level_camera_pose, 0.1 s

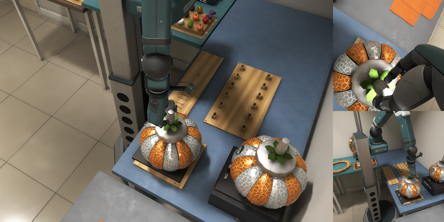R 11 730 541, 40 80 45, -53 60 -59, 15, tips 15 25 124, 15 68 125, 7 43 74. Base. Camera 978, 0 79 61, 100 0 0
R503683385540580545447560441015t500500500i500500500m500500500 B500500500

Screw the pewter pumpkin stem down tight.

R503683385547580538438560450000t501509498i502489497m500500497
